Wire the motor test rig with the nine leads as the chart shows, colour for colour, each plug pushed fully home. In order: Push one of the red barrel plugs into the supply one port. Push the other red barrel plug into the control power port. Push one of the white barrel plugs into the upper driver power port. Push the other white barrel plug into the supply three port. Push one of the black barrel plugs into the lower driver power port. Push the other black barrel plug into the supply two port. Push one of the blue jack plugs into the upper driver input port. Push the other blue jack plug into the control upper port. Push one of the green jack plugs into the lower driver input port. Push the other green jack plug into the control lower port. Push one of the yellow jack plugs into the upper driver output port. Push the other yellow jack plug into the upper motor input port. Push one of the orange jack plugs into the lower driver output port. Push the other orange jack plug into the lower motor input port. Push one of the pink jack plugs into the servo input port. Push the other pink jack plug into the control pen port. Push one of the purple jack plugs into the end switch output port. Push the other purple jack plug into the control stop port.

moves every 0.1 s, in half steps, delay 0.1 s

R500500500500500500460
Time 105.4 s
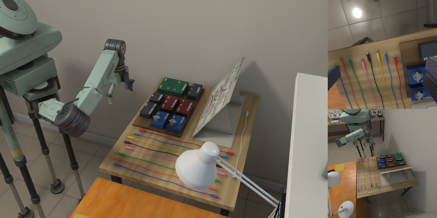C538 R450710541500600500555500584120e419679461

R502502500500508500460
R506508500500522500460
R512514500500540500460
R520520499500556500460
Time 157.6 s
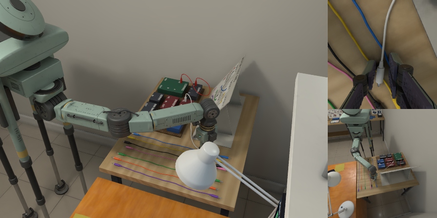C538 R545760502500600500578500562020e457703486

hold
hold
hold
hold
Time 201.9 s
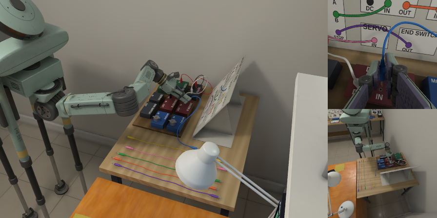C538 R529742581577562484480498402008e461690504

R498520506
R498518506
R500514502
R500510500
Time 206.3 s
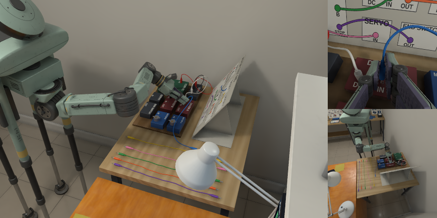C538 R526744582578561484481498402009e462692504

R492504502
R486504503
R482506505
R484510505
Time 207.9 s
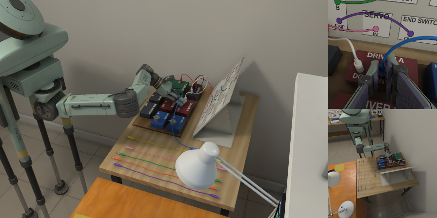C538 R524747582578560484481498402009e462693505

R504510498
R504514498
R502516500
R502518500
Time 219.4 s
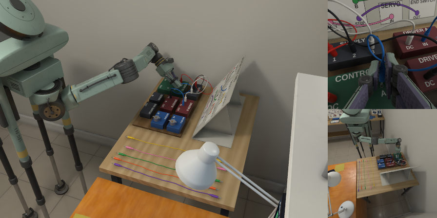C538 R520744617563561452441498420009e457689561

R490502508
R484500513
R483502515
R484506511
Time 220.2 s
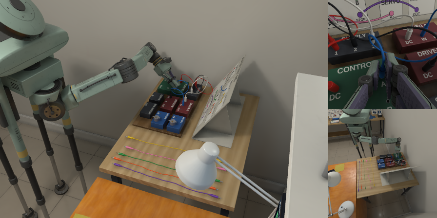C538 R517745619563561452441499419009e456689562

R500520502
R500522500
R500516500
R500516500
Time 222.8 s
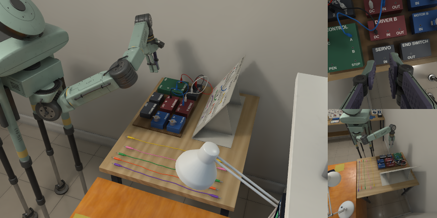C538 R487711602520597486448499415021e458672524

R465532377502496512500e487534370
R471532377502496510500e477534377
R474530379502494508500e457516377
R470528379502494508500e439504378
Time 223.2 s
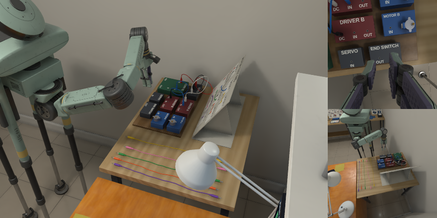C538 R480717577514599491452499413021e455678496

R463528377502496510500
R461530377502496510500e420512387
R466532381502494508500e410514393
R466536381502494508500e402520402
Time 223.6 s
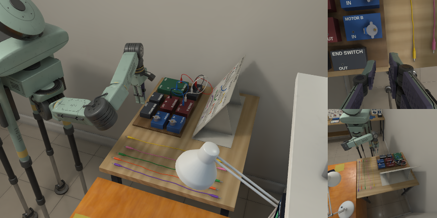C538 R473723550509599494455499411021e439681470

R464540381502496508500e393520410
R464544385502496508500e393532420
R462546393502494506500e392528436
R460550397502494506500e386522446
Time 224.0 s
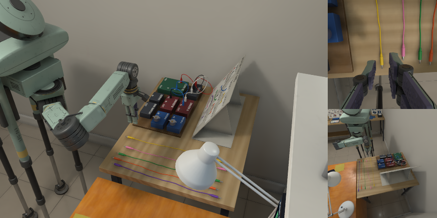C538 R465731524505600497459499409021e416686449

R458552405504496506500e394536458
R467560429502496506500
R478566455
R489562478500498502500
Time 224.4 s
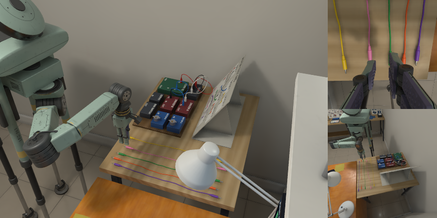C538 R456743504501600500463500407021e394695439

R496556490
R500532496
hold
hold
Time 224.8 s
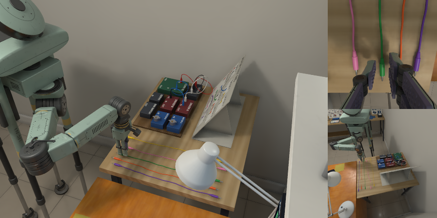C538 R455755501500600500464500407021e390701438

R496512502
R494526504500498500500
R494528504
R498524502500498500500
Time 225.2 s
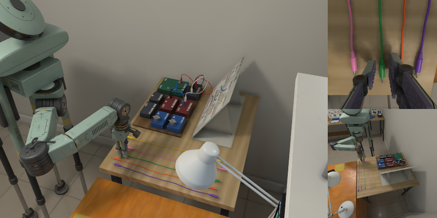C538 R454758501500600500464500407021e390702438

R498516502
R500504500
hold
R500502500500500500490
R500502500500500500490
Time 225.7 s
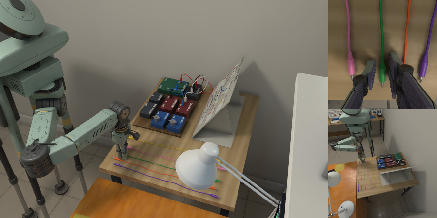C538 R454761502500600500465500406021e390703438

R500502500500500500490
R500500500500500500483
R500500500
hold
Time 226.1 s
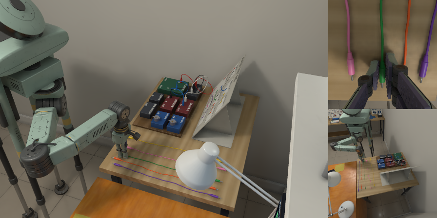C538 R454761502500600500465500406009e390704438

hold
hold
hold
hold
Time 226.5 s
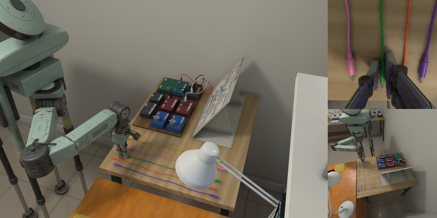C538 R454761502500600500465500406009e390704438

R498472502
R496444510498500498500
R497422530496502492500
R496414554493502486500e535444517
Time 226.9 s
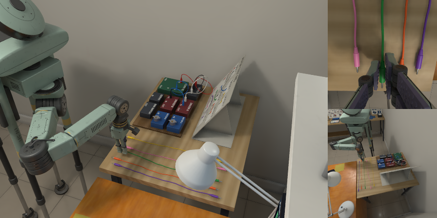C538 R453753503502600499465500406009e390700438

R497410576491502482500e555434526
R497412588491502480500
R503418594489502480500
R512426596489502478500e580412565
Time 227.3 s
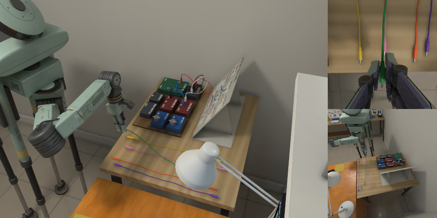C538 R453733520516598491463498407009e401685444

R522434601491502476500e599436576
R532444603491502476500e611456588
R540458605489502476500e610460602
R546468608489502476500e608472616
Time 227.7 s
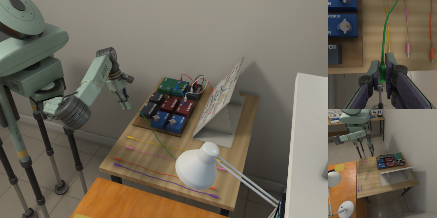C538 R458720542532593483461497408009e422669460

R552480604491502476500e594484617
R560488604491502476500e582494619
R570492603491500476500e562488620
R576496599491500476500e554500614
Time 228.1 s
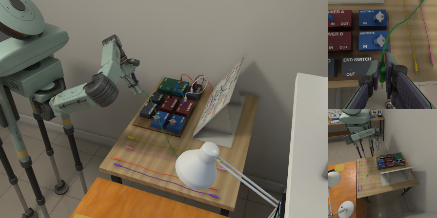C538 R470715565546585475458496409009e443665487

R579506593491500476500e550518610
R583520587491500474500e538520605
R593534577491500472500
R596544558491500472500
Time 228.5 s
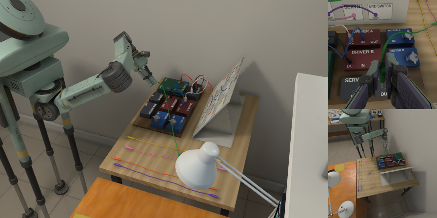C538 R488718586560573468457496410009e453666512

R585558525493500478500
R570568497493500484500
R552568486
R535562485500498496500
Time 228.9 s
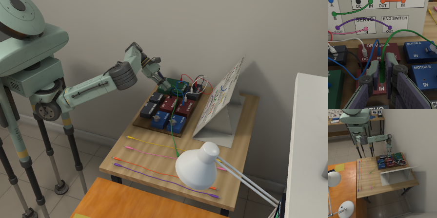C538 R505730590569562463455497411009e458672524

R525560485
R519554485
R512530492
hold
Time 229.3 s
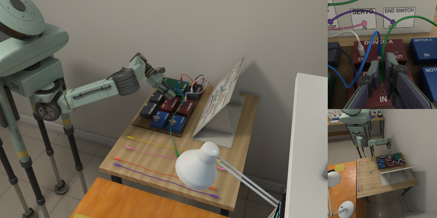C538 R510742588570562464456498410009e461679523

hold
hold
hold
hold
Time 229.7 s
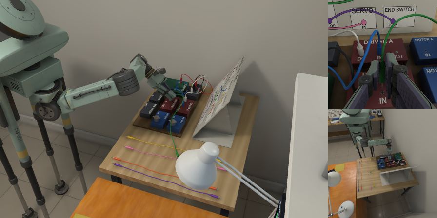C538 R510742588570562464456498410009e461680523

hold
hold
hold
hold
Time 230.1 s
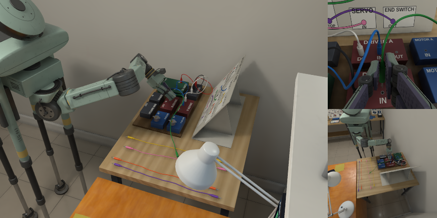C538 R510742588570562464456498410009e461680523

hold
R494508500
R490514500
R492514500
